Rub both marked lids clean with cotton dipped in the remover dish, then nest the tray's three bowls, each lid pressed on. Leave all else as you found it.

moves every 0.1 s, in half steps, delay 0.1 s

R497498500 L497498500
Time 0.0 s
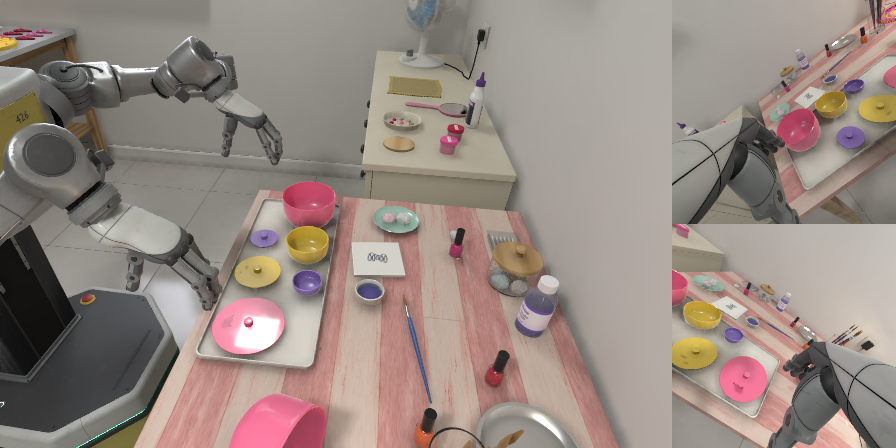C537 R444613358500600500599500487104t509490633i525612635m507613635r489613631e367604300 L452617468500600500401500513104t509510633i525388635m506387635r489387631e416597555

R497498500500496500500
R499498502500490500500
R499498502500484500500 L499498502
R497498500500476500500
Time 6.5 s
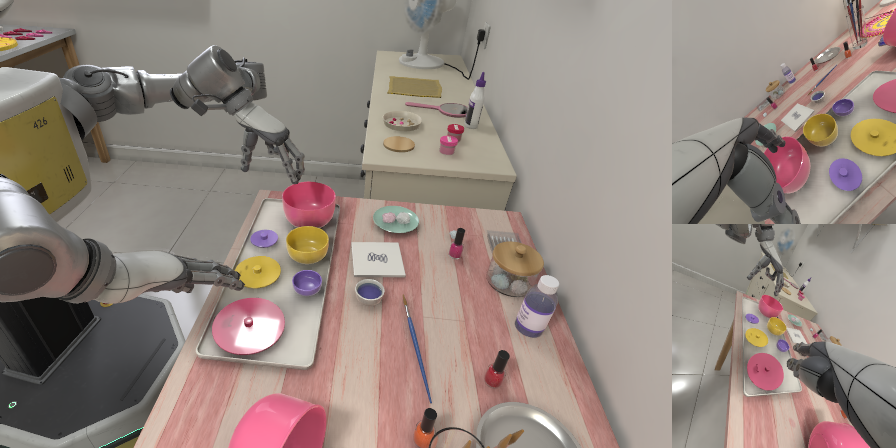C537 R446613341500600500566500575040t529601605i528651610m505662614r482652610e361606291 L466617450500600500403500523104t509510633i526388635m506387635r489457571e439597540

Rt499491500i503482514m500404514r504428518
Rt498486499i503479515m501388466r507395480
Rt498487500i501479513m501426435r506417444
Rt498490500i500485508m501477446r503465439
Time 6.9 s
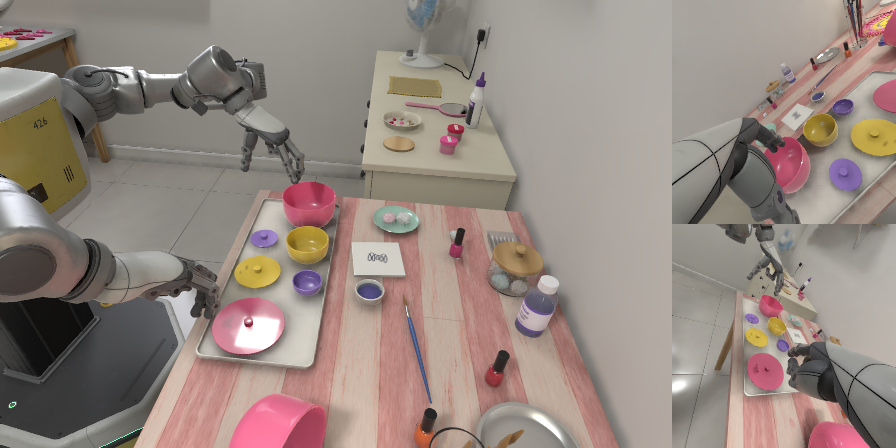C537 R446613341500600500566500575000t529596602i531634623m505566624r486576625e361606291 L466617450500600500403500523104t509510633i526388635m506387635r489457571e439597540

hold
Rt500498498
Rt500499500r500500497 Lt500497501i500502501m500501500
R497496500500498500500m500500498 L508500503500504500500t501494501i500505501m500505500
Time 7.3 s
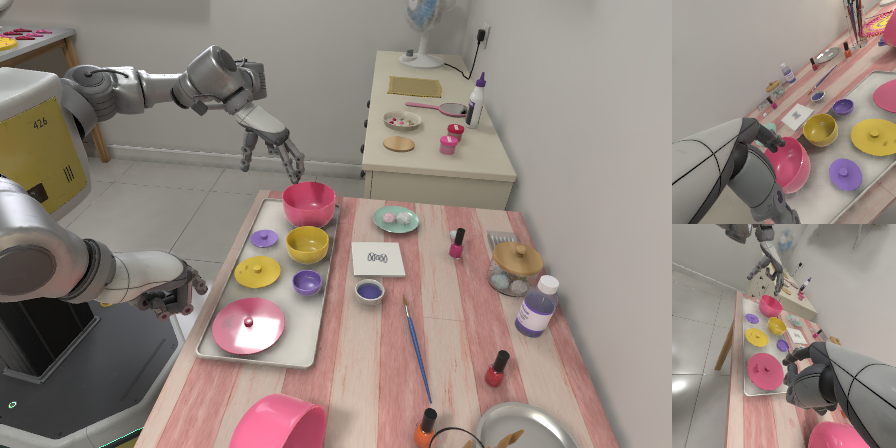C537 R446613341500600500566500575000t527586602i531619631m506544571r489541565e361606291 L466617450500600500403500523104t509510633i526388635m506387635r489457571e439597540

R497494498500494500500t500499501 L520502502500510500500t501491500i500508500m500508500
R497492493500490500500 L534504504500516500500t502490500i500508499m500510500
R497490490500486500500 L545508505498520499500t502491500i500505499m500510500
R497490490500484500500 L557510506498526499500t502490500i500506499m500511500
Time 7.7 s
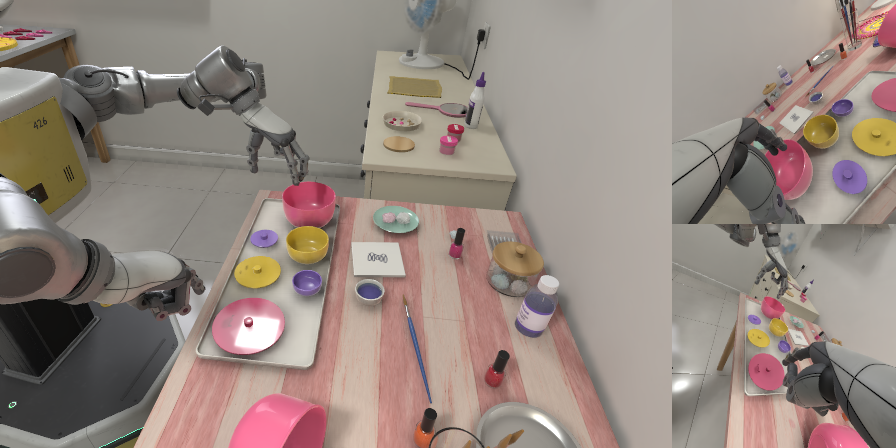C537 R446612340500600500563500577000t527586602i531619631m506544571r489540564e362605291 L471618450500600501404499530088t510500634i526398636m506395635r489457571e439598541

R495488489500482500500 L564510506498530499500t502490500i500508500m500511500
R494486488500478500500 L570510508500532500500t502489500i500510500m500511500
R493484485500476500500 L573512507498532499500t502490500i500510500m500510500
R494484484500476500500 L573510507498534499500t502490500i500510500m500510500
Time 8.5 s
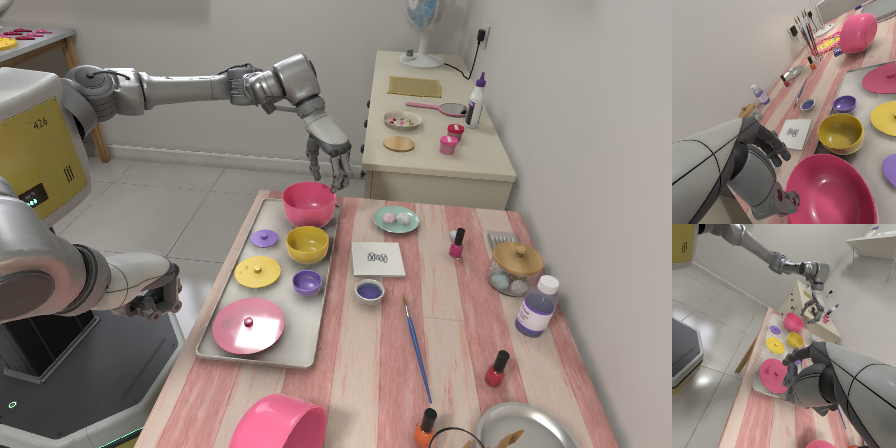C537 R445608334501600500536500593000t527585602i531619631m506544571r489540564e366603293 L500623452499600501427499569043t514478634i526419635m506419635r489457571e439601541

R494484484499476502500e510468502 L573512507500534497500t501488498i499507499m500505498r500500498
R493484485500476500500e509460501 L573514507500534497500t500499500i500502500m500501500r501500500
R493486485500478500500 L571520506500532497500t500496500i500503500m500503500
R495488487500480500500e509472501 L570530505498532499500t499505501i501498500m500499501r500500501
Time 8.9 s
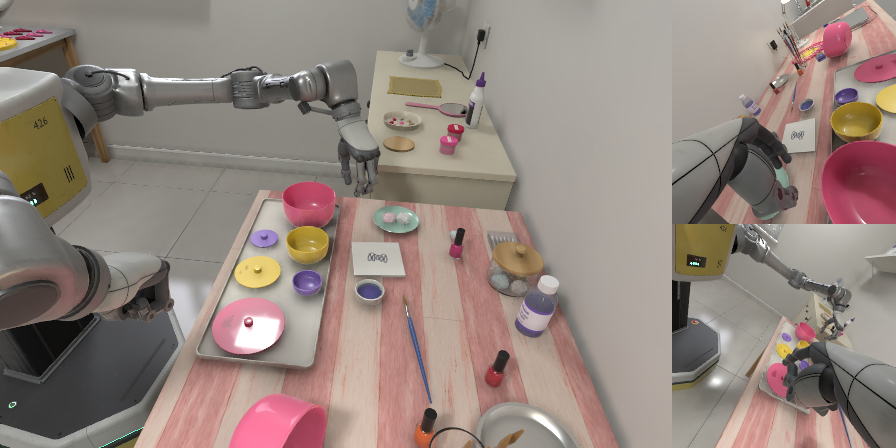C537 R444605330500600500519500598000t527585602i531619631m506544571r489540564e368597293 L516626453499600500446499584032t515472633i525424635m506423634r489457570e443601533

R496488488500482500500e510472502 L567536505500530500500
R497488490500484500500 L555536505501526498500
R496490492500488500500e509480504 L545532502501522496500t500501500
R496494495500492500500e503480502 L532528503500516497500
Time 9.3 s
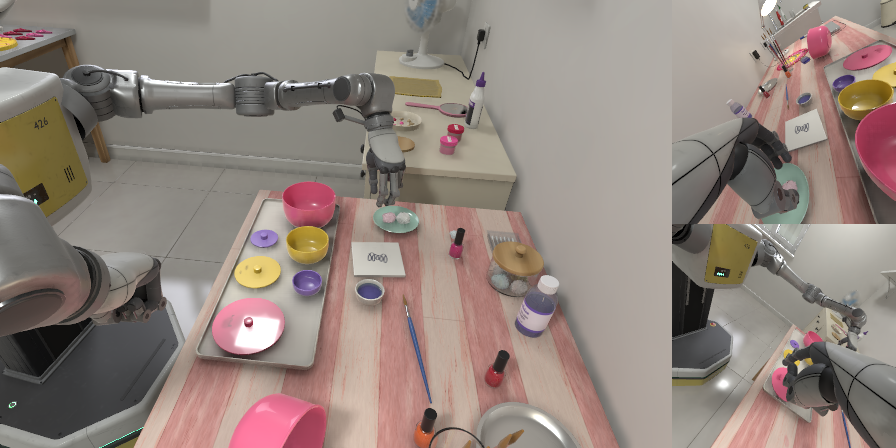C537 R443603327500600500506500600000t527585602i531619631m506544571r489540564e369592293 L530633454499600500466500594038t514476634i526422635m506423635r489457571e448600517

R495494497500494500500e506482502 L522518503501510498500
Re508492503 L510510502501506498500
R497496500498498499500
hold
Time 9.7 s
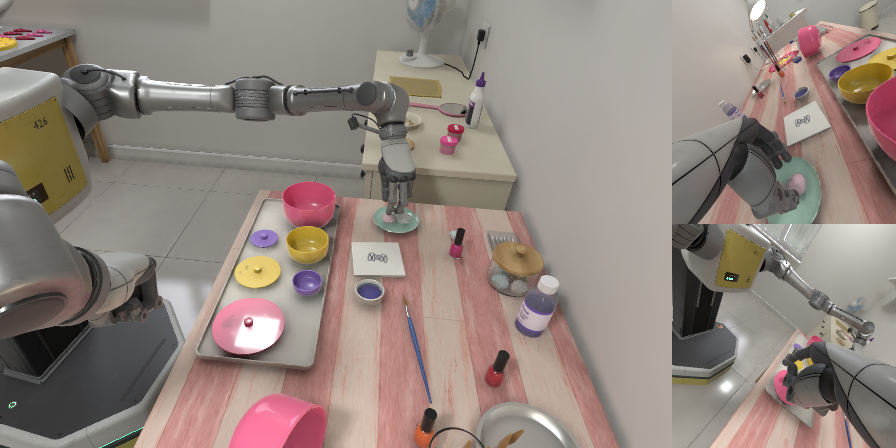C537 R443602326500600500500500600000t527585602i531619631m506544571r489540564e369588293 L536638454500600500474500597038t514476634i526422635m506422635r489457571e450598507

R499496502
hold
hold
hold
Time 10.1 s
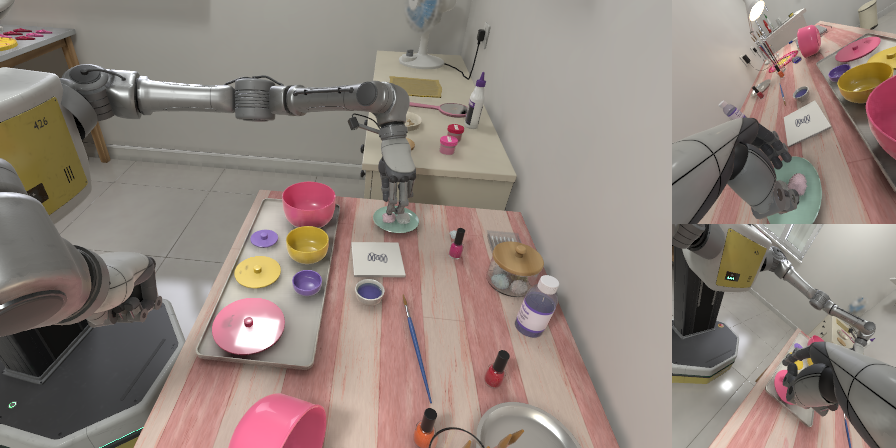C537 R443602326500600500500500600000t527585602i531619631m506544571r489540564e369588293 L536638454500600500474500597038t514476634i526422635m506422635r489457571e450598507

L495498504
hold
hold
L494498501
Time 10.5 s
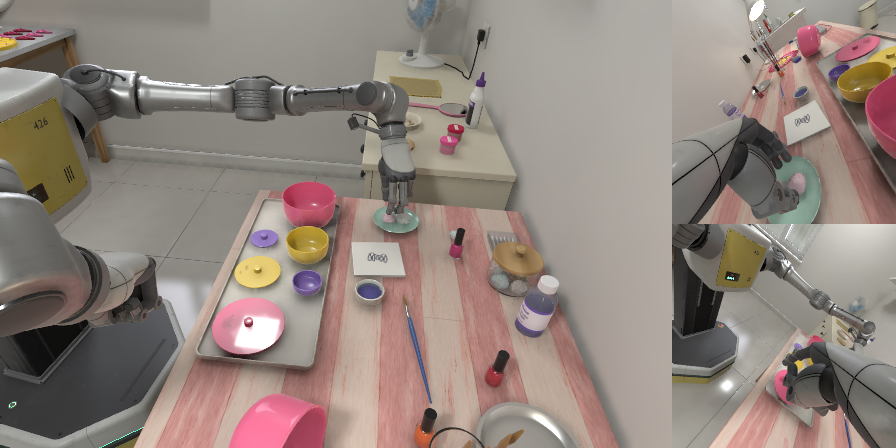C537 R443602326500600500500500600000t527585602i531619631m506544571r489540564e369588293 L536638454500600500474500597038t514476634i526422635m506422635r489457571e450598507

hold
L496502502
L500512503
L500522503
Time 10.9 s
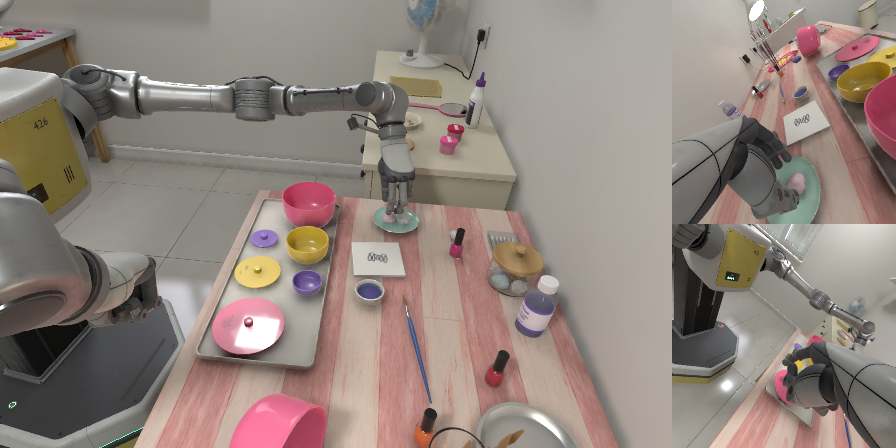C537 R443602326500600500500500600000t527585602i531619631m506544571r489540564e369588293 L535638454500600500474500597038t514476634i526422635m506422635r489457571e450598508

L500526503
L498526503t500497500i500502500m500503500
L496522502t501496500i500504500m500504500
L496516502t501495500m500505500
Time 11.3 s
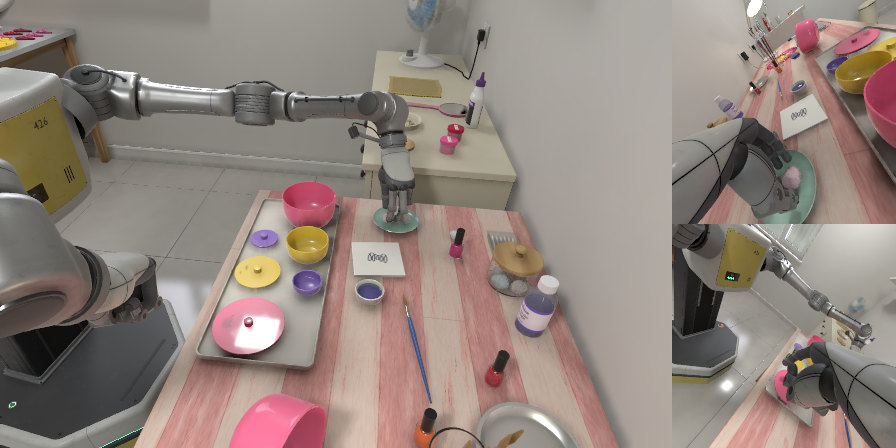C537 R443602326500600500500500600000t527585602i531619631m506544571r489540564e369588293 L536644455500600500474500597035t514475634i526423635m506424635r489457571e450601506

L496508502t501496500i500504500m500504500
L497504500t501496500i500504500m500505500
Li500504500
Lt501496500i500504500m500504500
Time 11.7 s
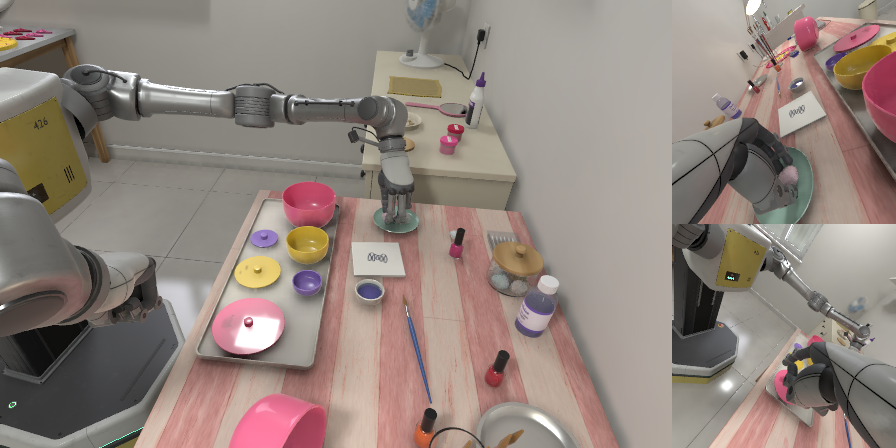C537 R443602326500600500500500600000t527585602i531619631m506544571r489540564e369588293 L536646455500600500474500597025t515470634i526429635m506430635r489457571e450602507

L496500502i500504500
Lt500498500i499500500
Lt500496499i499501500m500503499r500500498
Li499502500r500500497
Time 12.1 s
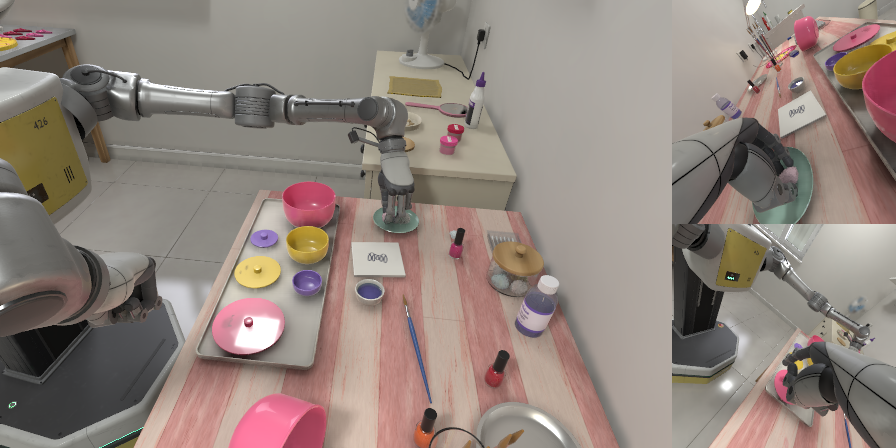C537 R443602326500600500500500600000t527585602i531619631m506544571r489540564e369588293 L536646455500600500474500597021t515468634i526430635m506432635r489457571e450602506

Lr500500497
L496492499r500499497
L494476498
L492466487
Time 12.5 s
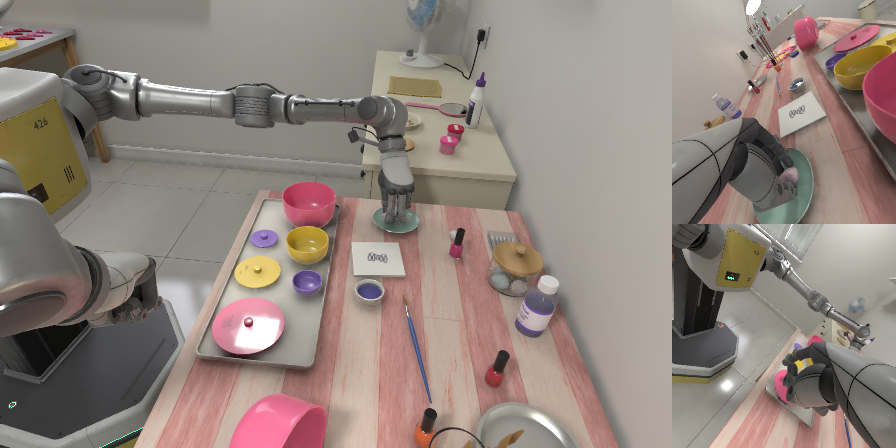C537 R443602326500600500500500600000t527585602i531619631m506544571r489540564e369588293 L536645454500600500474500597018t516467634i525432636m506433635r489456567e450602506

L488466465t500497499
L482474439
L478484413e504494459
L473490398e504498449
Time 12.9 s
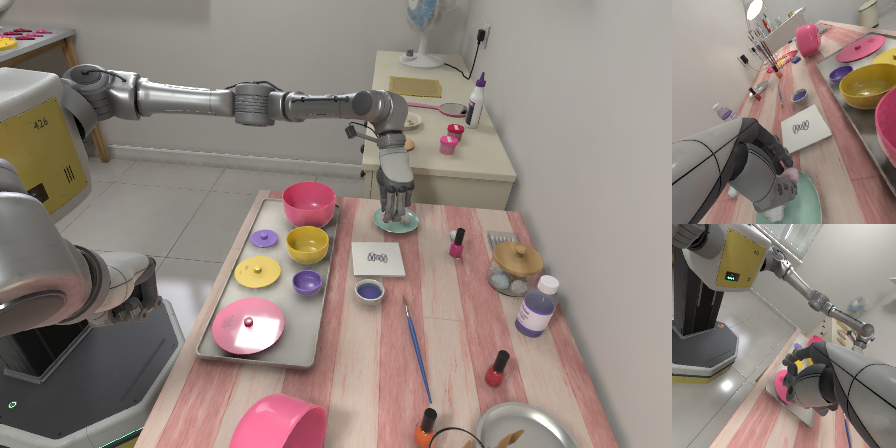C537 R443602326500600500500500600000t527585602i531619631m506544571r489540564e369588293 L534640445500600500474500597018t516467634i525432636m506433635r489456566e450600505

L471492394e503496443
L470494393
L471492394
L472494397
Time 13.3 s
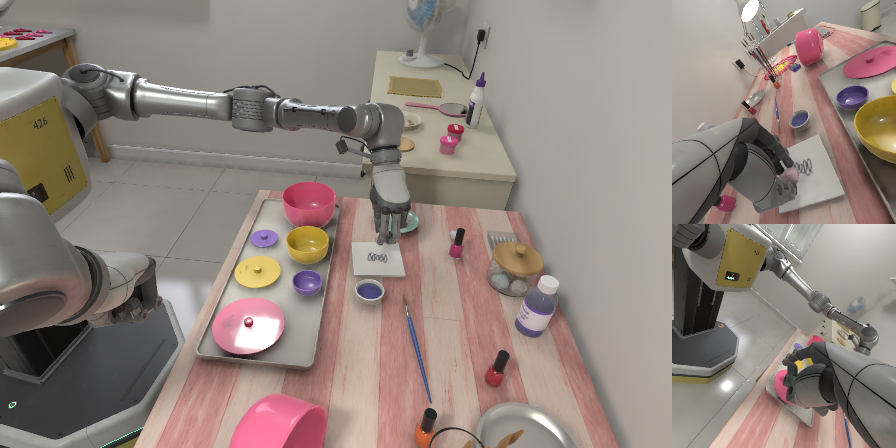C537 R443602326500600500500500600000t527585602i531619631m506544571r489540564e369588293 L528638422500600500474500597018t516467634i525432636m506433635r489456566e451599495

L473492398
L473492403
L477494418
L482494436
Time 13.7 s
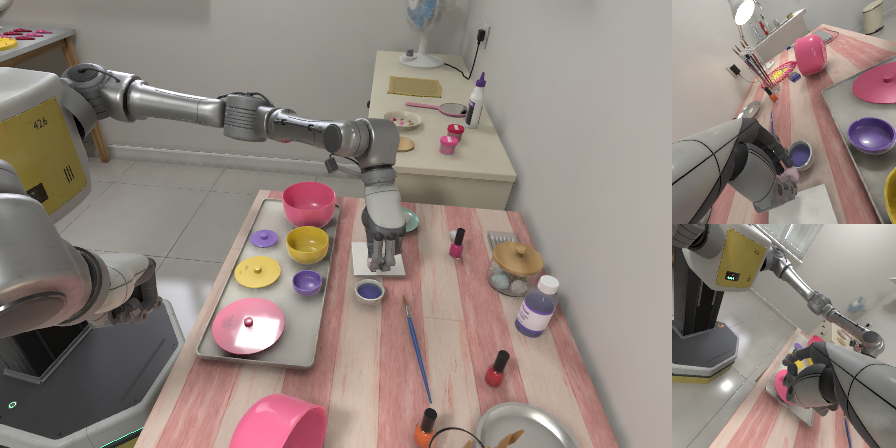C537 R443602326500600500500500600000t527585602i531619631m506544571r489540564e369588293 L523637401500600500474500597018t516467634i525432636m506433635r489456566e450598479

L485496455
L488496472
hold
hold
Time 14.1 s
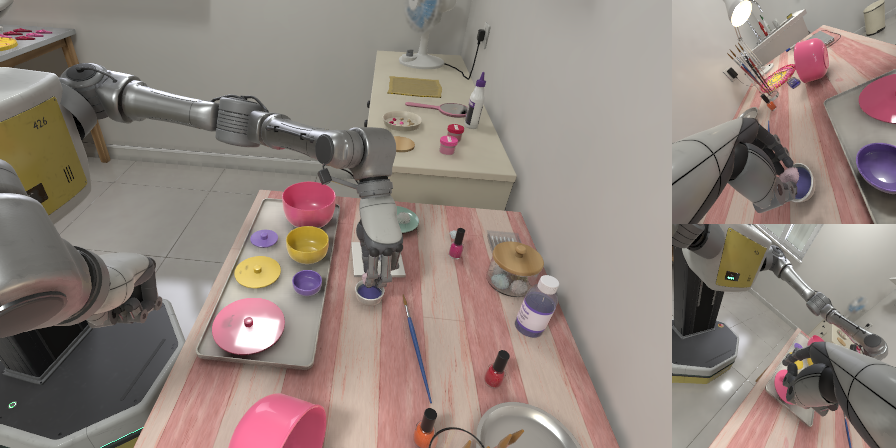C537 R443602326500600500500500600000t527585602i531619631m506544571r489540564e369588293 L521637392500600500474500597018t516467634i525432636m506433635r489456566e448597470

L498498503
hold
hold
L495512504
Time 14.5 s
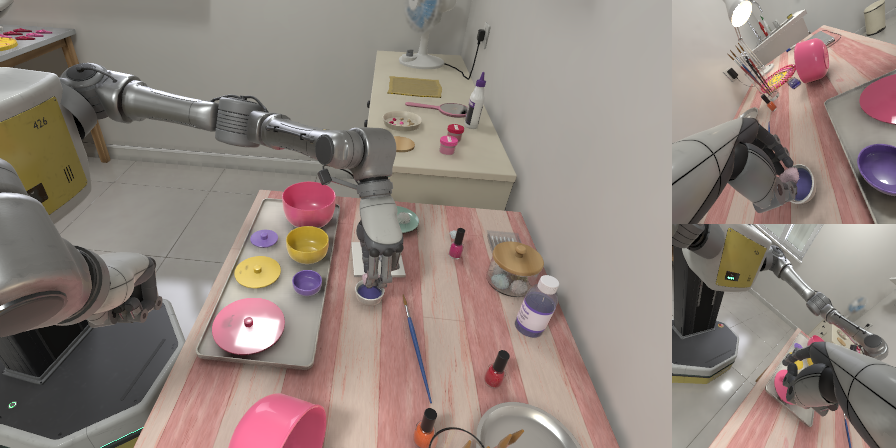C537 R443602326500600500500500600000t527585602i531619631m506544571r489540564e369588293 L521637392500600500474500597018t516467634i525432636m506433635r489456566e448596470

L495526504t500494499i500503499m500503499r500500499
L495534504t500494499r500499497
L496528502t500494499m500503499
L496518502t500495499m500503499r500499497
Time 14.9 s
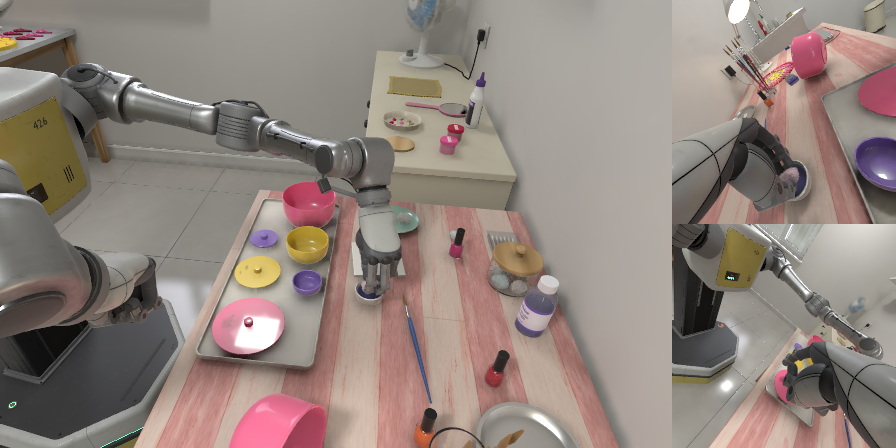C537 R443602326500600500500500600000t527585602i531619631m506544571r489540564e369588293 L521642392500600500474500597016t516465634i525433635m506434635r489455565e448599470

L496506502t500495499i500503499
Lt500496499i500502499
L497502505t500498500i500501500m500502500r500500501
hold
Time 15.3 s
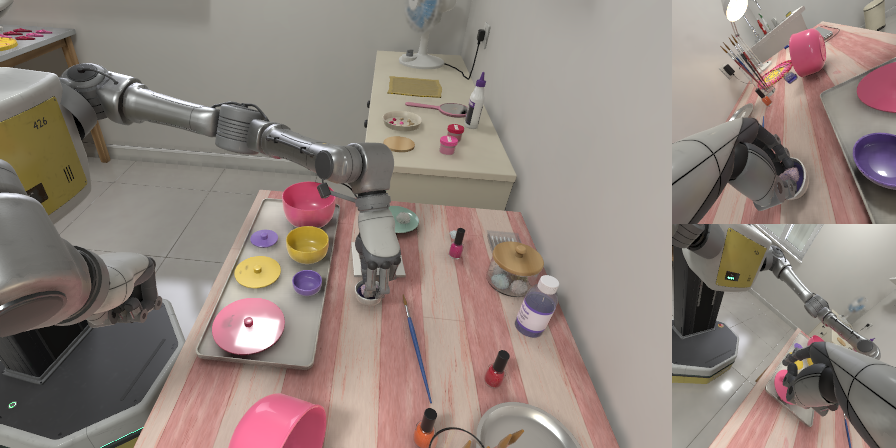C537 R443602326500600500500500600000t527585602i531619631m506544571r489540564e369588293 L521644392500600500474500597014t516464634i526434635m506435635r489454562e448601470

Lr500501502
Lt500498499i500502500
L496498502t500497499m500503499
L494486501t500496499m500504499
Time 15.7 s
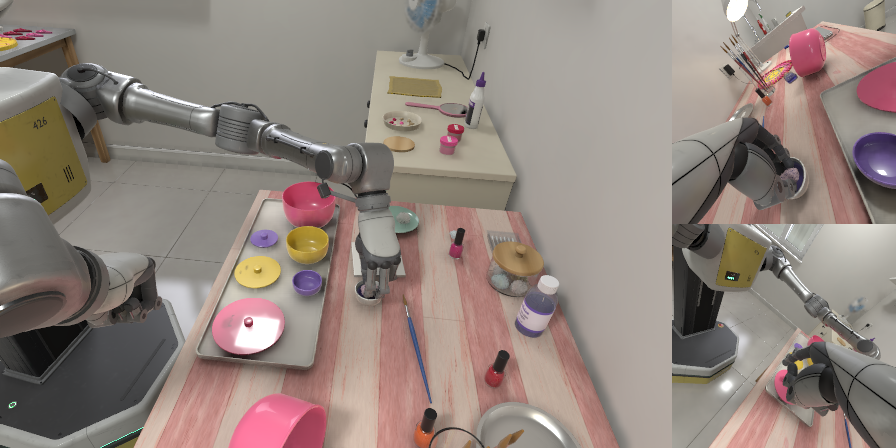C537 R443602326500600500500500600000t527585602i531619631m506544571r489540564e369588293 L521644392500600500474500597014t516464634i526434635m506434635r489455564e448601470

L490472500t500495499i499502499r500500499
L475464497t500496499m500503499e506486519
L455470491500502500500e508496530
L431482483t500497499i500502500r500500501e507518539
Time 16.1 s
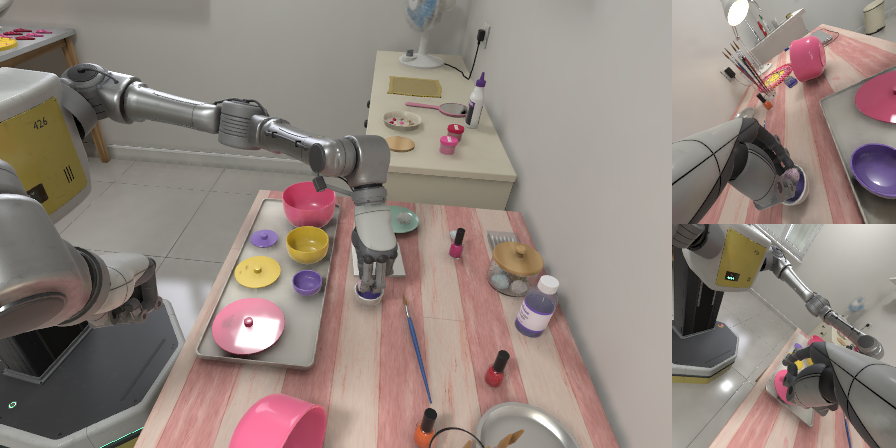C537 R443602326500600500500500600000t527585602i531619631m506544571r489540564e369588293 L518639391500600500474500597013t516464634i525434635m507436635r489455564e448599472

R500500503 L412492475499502502500e504528539
R511510508499502502500 L402496473499504502500t500495499
R526520516496502502500 L402498473
R544530521495504504500 L402498473500504500500t500494499i500503499m500503499r500500499
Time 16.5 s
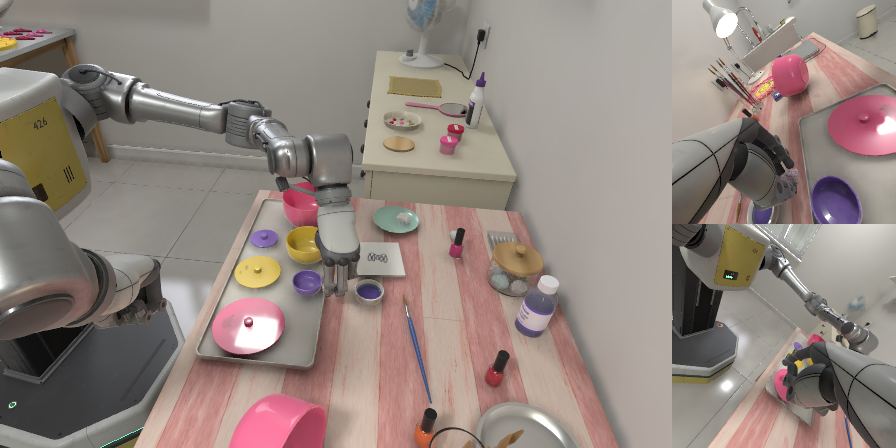C537 R444603327500600499501501600000t527585602i531619631m506544571r489540564e369588294 L500638385501600500476500597014t516465634i525434635m507436635r489455565e450604482

R558540526492506504500 L400498472t501493499r500499498
R573546529491506506500 L400496472500504503500i499504499m500504498
R580548532489506505500 L402498473t501493498
R587546536488504506500 L405498472499504502500t500493498r500500499
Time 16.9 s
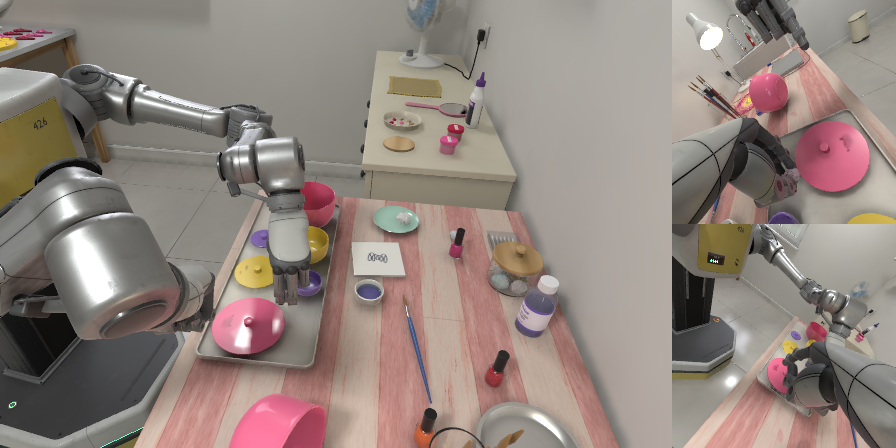C537 R458612331495600495505506600000t527585602i531619631m506544571r489540564e380591300 L479638379501600500479500598012t516463634i525435635m507436635r489454563e449608485

R588546542485504507500 L411496474t500493498m500504499
R581548552484502509500 L423496478t500494498
R567550564484500509500 L437498482502502501500t500494498
R545552575484496509500 L450498487t500494498
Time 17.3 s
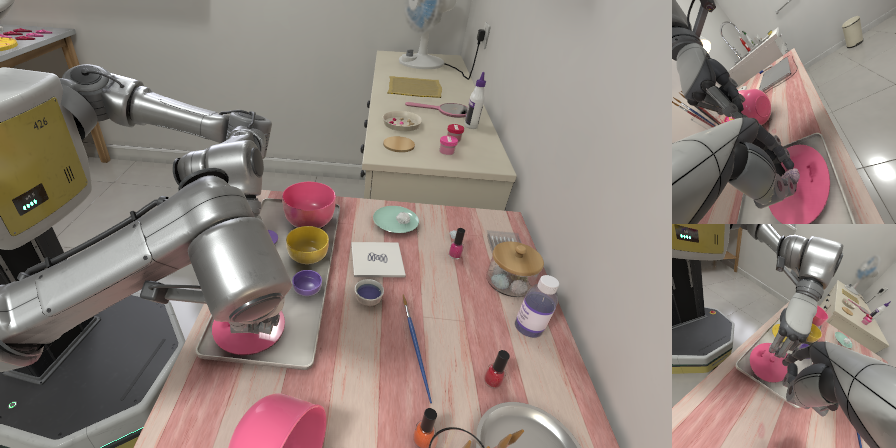C537 R475623340488598486506515599000t527585602i531619631m506544571r489540564e398592315 L462637374501600500480500598010t516463634i525435635m507437635r489455562e449611483

R521550581485494507500e541512556 L465496490499502502500t500494498
R502546574488496504500 L481496496t500496499m500503499
R491536562492496501500 Lt500497499i500502499m500502499r500500502
R488528545496496502500
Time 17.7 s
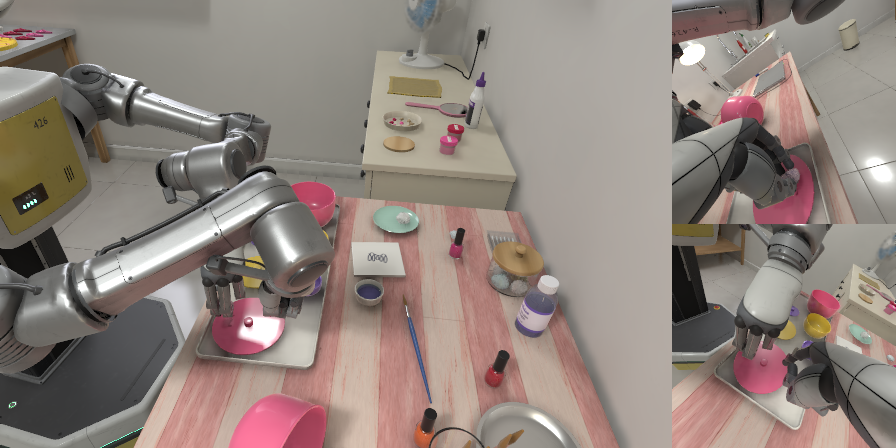C537 R479632353483596477502524597000t527585602i531619631m506544571r489540564e407595326 L456637372500600500481500598011t516463634i525435635m507437635r489455562e448611481

R490520532 Lt500496499r500501502
R495508518 Li500502500
R497500508500500500500 Lr500501501
Lr500500501
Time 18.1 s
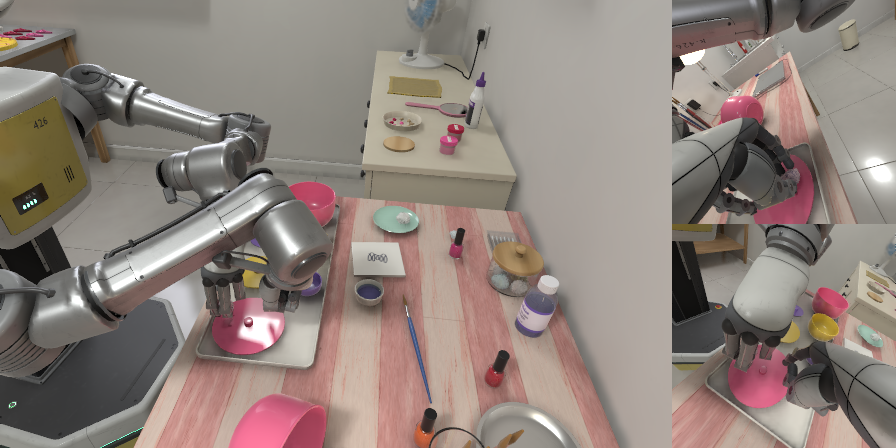C537 R478637360483595475500526597000t527585602i531619631m506544571r489540564e408598327 L456637372500600500481500598013t516465634i526435635m507437635r489455564e448611481

hold
hold
hold
hold
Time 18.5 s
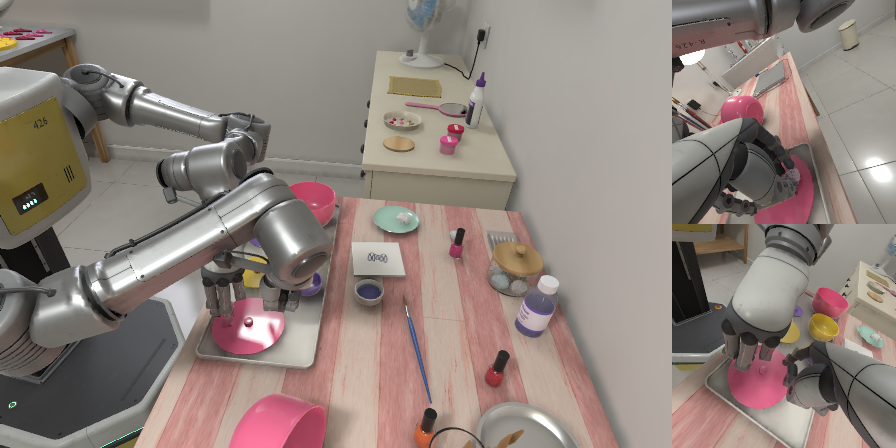C537 R478637360483595475500526597000t527585602i531619631m506544571r489540564e408598327 L456637372500600500481500598013t516465634i526435636m507437635r489455565e448611481

L500498503
hold
hold
hold
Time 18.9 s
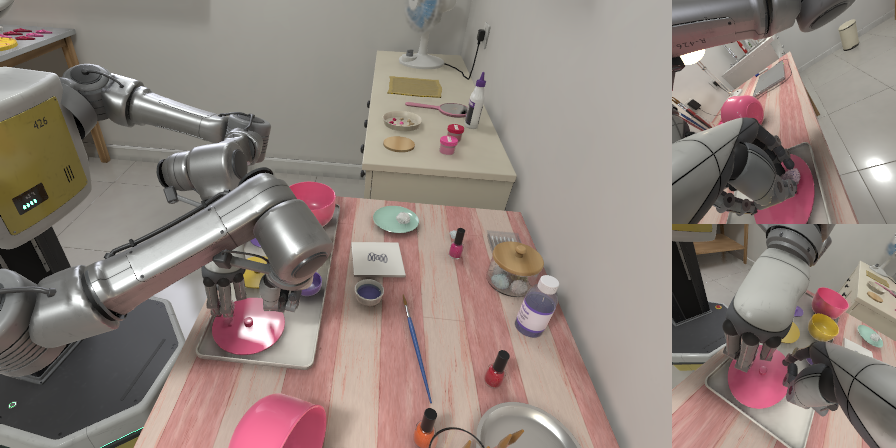C537 R478637360483595475500526597000t527585602i531619631m506544571r489540564e408598327 L456637372500600500481500598013t516465634i526435636m507437635r489455565e448611481

R497510500 L497510500
R499524502 L497522500
R499528502 L497526500
R499524502 L499522502
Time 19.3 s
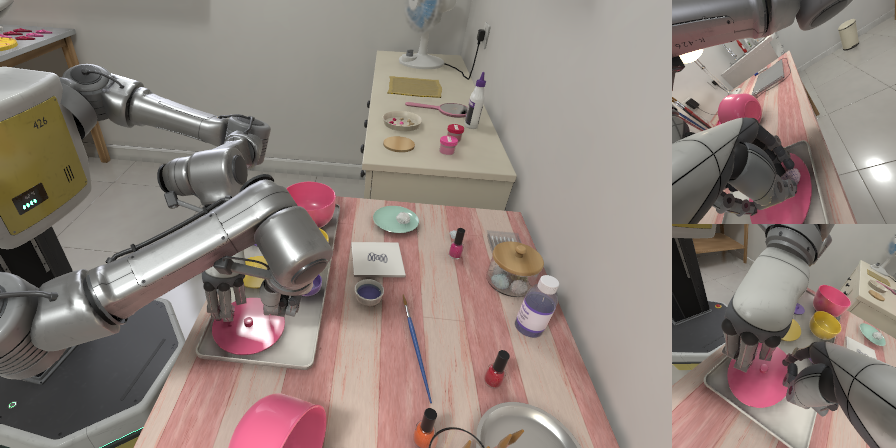C537 R478640360482595475500526597000t527585602i531619631m506544571r489540564e408600327 L456640372500600500481500598013t516465634i526435636m507437635r489455565e448613481

R499520502 L499518502
R498518503 L498516499
R496512502 L501510484
R497512500i499500500 L502504472
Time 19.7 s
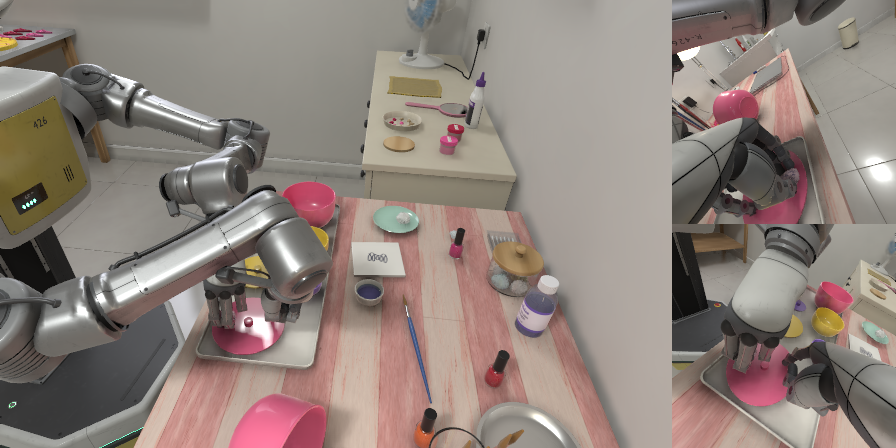C537 R478643360483595475500525597000t527585602i532619631m506544571r489540564e407602327 L456644372500600500481500598013t516465634i526435636m507437635r489455565e447616482

L500500493
L502500526
L507500542
Ri498499500 L511500540
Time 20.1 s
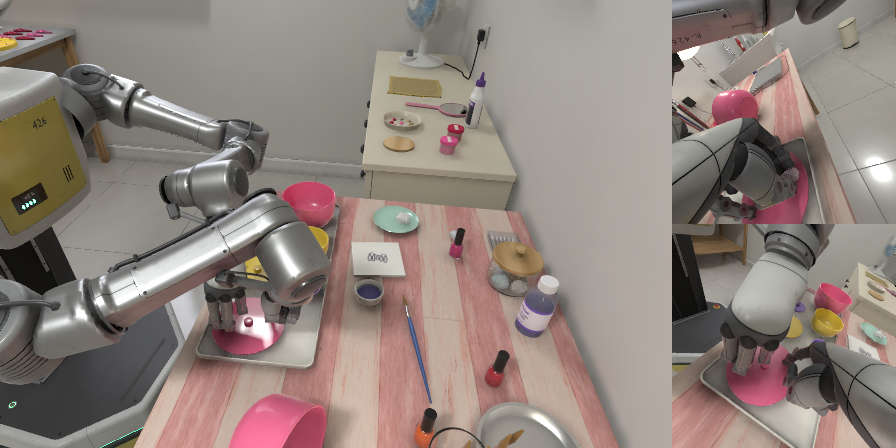C537 R478644360483596477500523597000t527585602i532619631m506544571r489540564e407602327 L457644372500600500481500598012t516464634i526435636m507437635r489455565e447616481

L505500511
L495500479
L493500461
L500500466
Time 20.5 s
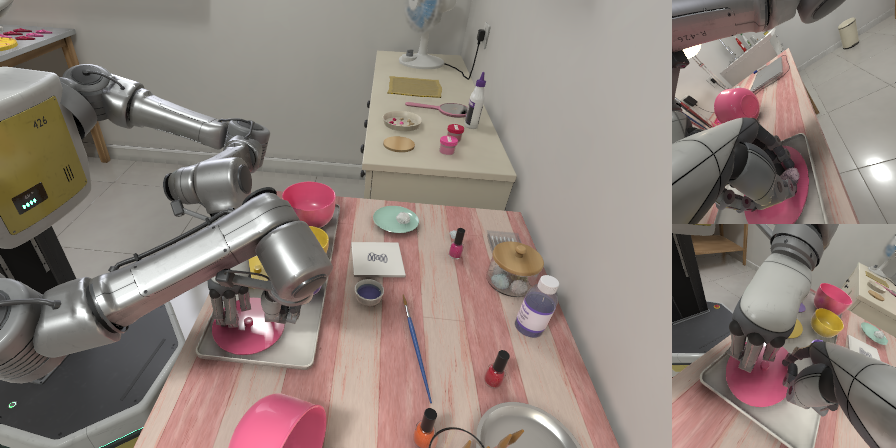C537 R478644360483596477500523597000t527585602i532618631m506544571r489540564e407603327 L457645372500600500481500598013t516464634i526435636m507437635r489455565e447616483

Ri498500500 L500500493r500500501
L500500524
L507498539
L512500535
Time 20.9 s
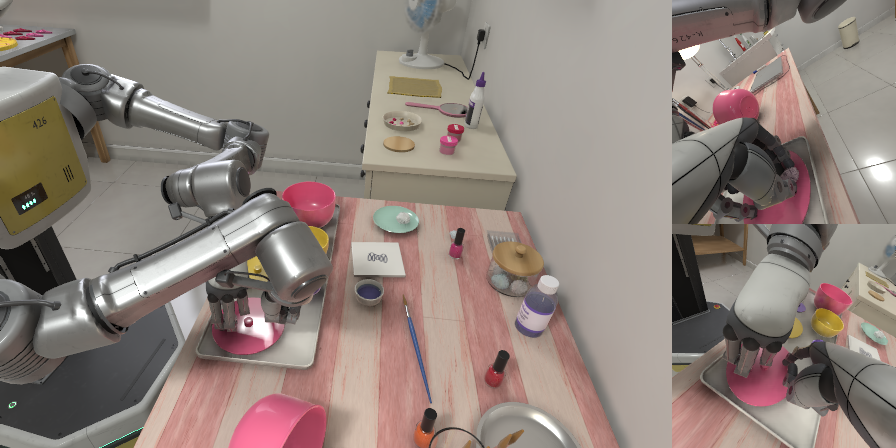C537 R478644360483596477500523597000t527585602i532619631m506544571r489540564e407603327 L457645372500600500481500598013t516464634i526435636m507437635r489455566e447616481

Ri497499501 L503500510
L495500482e501490481
L492500465
L497500466
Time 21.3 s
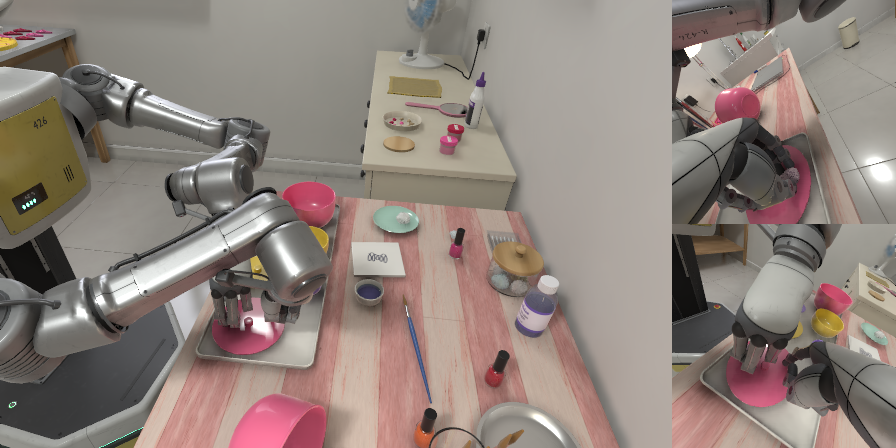C537 R478644360483596477500523597000t527585602i531618631m506544571r489540564e407603327 L458644372500600500481500598013t516464634i526435636m507437635r489455566e447616483

L497500493
L497500525
L503500541
L506500536
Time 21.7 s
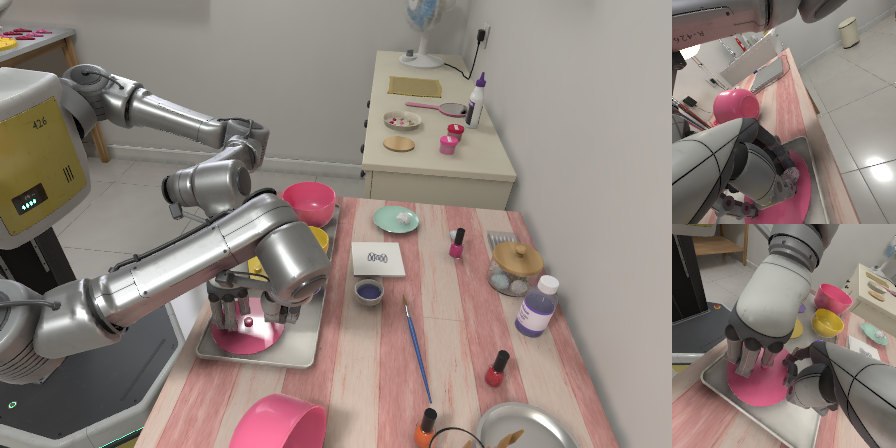C537 R478644360483596477500523597000t527585602i531619631m506544571r489540564e407603327 L457644372500600500481500598013t516464634i526435636m507437635r489455566e447615481

L500500510
L489500480
L489500463
L495500465
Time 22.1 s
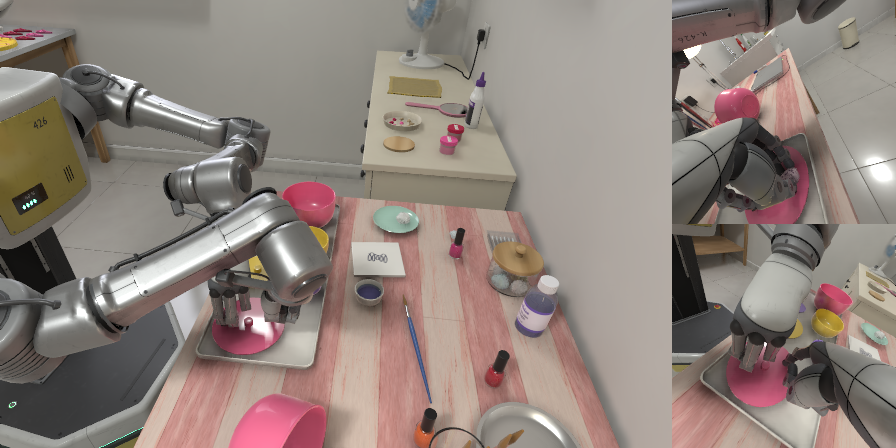C537 R478644360483596477500523597000t527585602i531618631m506544571r489540564e407603327 L457644373500600500481500598013t516464634i526435636m507437635r489455566e447615483

Ri498500500 L497500493
L497500525
L502500543
L509500540
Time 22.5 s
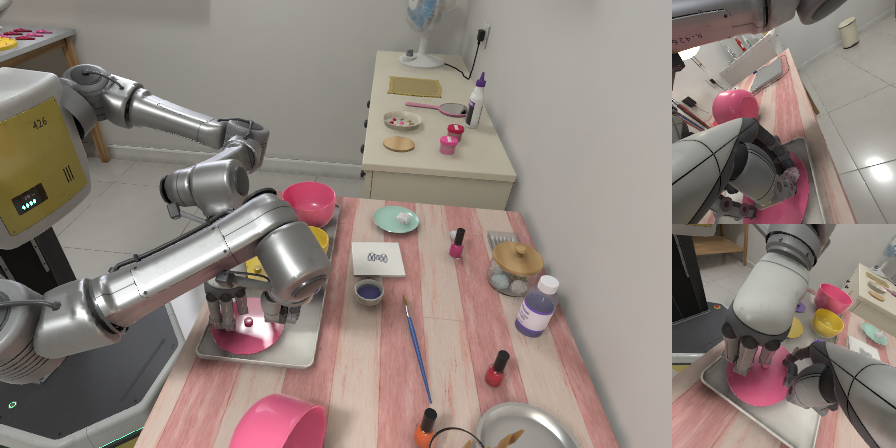C537 R478644360483596477500523597000t527585602i531619631m506544571r489540564e407603327 L457644371500600500481500598013t516464634i526435636m507437635r489455566e447615481

R499506502 L502500511
R499502502 L489500480
R497498500 L489494478
R497496500 L492486490
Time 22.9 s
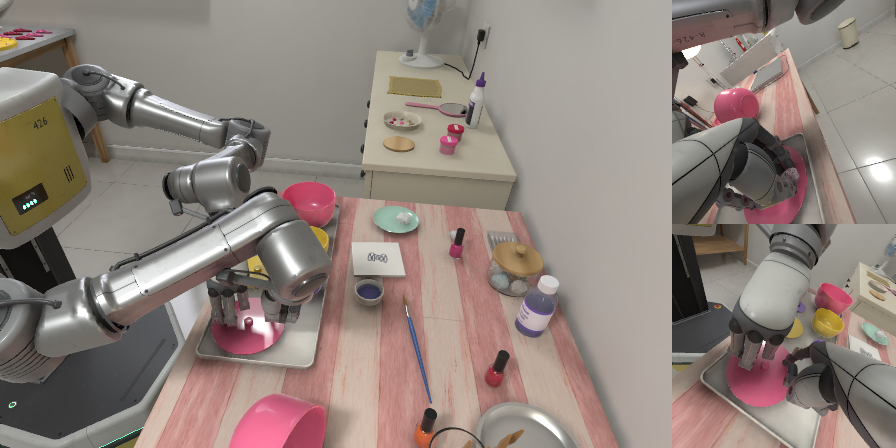C537 R478643360482596477500524597000t527585602i531619631m506544571r489540564e407602327 L456644372500600500481500598013t516464634i526435636m507437635r489455566e447616483

R499490502 L497478500
R498484503 L499474504
R497474505i501500500 L500474514
R495472514500502500500 L498478528
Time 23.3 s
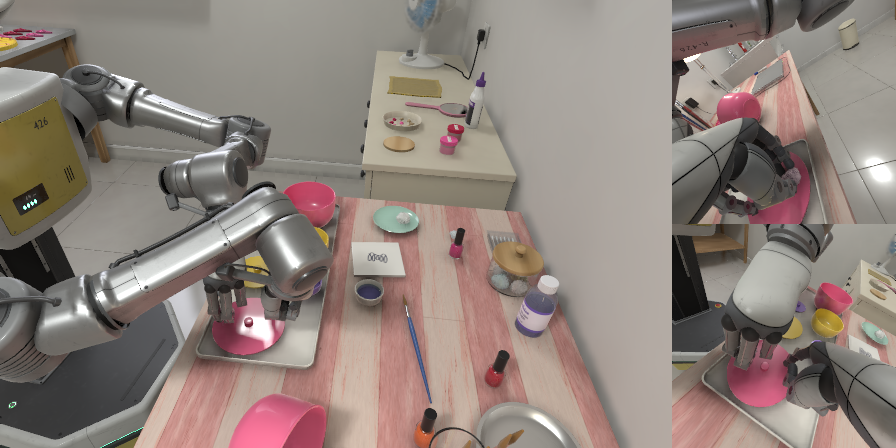C537 R478641360482595475500525597000t527585602i529619631m506544571r489540564e407601327 L456640372500600500481500598013t516464634i526435636m507437635r489455566e448613482

R493480534503506502500i502500500 L499486553
R489492554508512506500i501500500 L500492576
R487500571511516508500 L502494594
R487502578514518508500e506514512 L503496600
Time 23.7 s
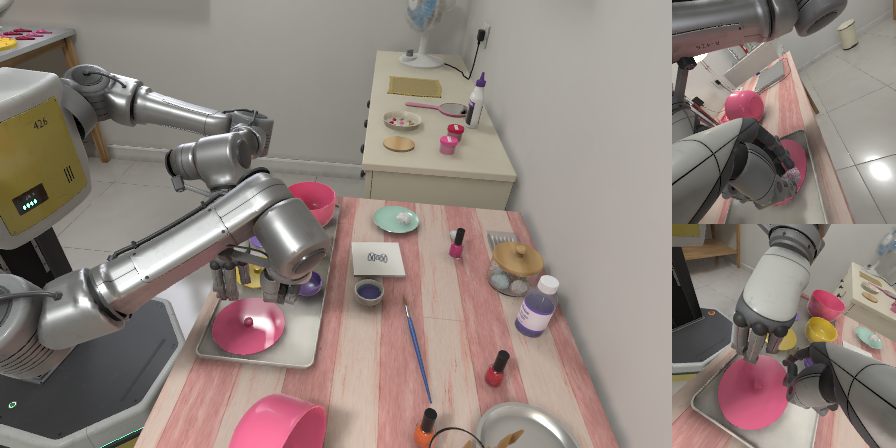C537 R476638368479596480505522597000t527585602i531619631m506544571r489540564e408601328 L456638384500600500481500598013t516464634i526435636m507437635r489455566e449613491

R486502573514516508500e503514510 L502496592
R486502558511514508500e504520512 L499498578
R489504544508510506500e504520512 L501498557
R494502530506508502500e504512508 L500498539
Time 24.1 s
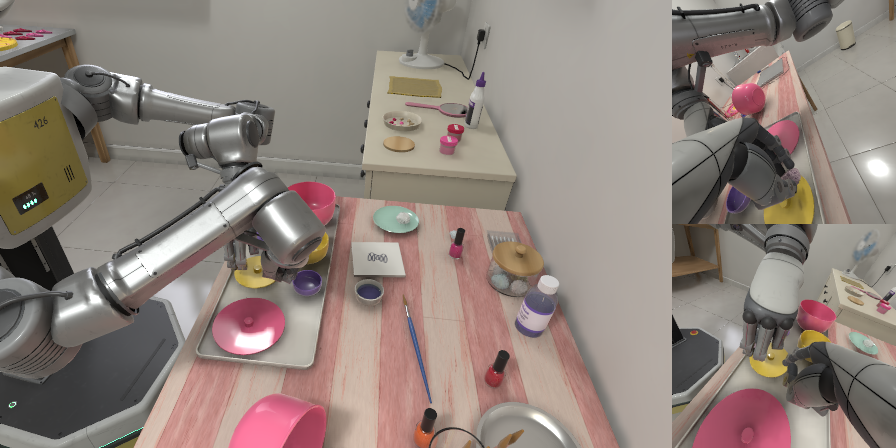C537 R474639383472595490515514598000t527585602i531619631m506544571r489540564e409604329 L457637402500600499481501598013t516464634i526435636m507437635r489455566e447614509

R496500517e502504504 L498498520
hold
hold
L500500500
